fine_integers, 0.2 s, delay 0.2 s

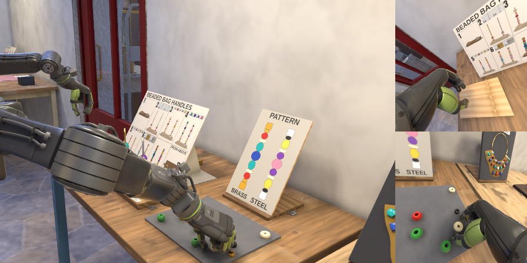R 459 -454 23, 22 21 -95, 67 -74 -1, 24, tips 15 20 124, 15 73 125, 6 43 74, -10 41 66, -21 39 59. L 521 331 208, 1 0 -100, -99 -17 -1, 25, tips 15 -27 125, 23 -67 125, 6 -66 126, -10 -40 66, -21 -39 60. Base. Camera -145 -1018 547, 66 70 -27, 73 -69 2
45934,-45426,2274,-27916,-10778,-4376,2376,1539,1971,12415,1522,7346,12550,608,4349,7386,-975,4054,6587,-2144,3932,5918,52140,33051,20795,-24004,20192,-132,2451,1464,-2707,12460,2342,-6674,12517,600,-6641,12559,-973,-3999,6589,-2136,-3939,5978,0,0,0

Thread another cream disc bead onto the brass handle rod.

45891,-45446,2060,-27885,-10771,-4342,1515,1539,2471,12415,1517,6653,12517,626,4343,7313,-979,4029,6519,-2125,3942,5921,52179,33015,20777,-24009,20200,-131,2468,1470,-2715,12460,2341,-6684,12519,595,-6746,12486,-977,-3991,6586,-2078,-3948,5903,-6,-16,-1
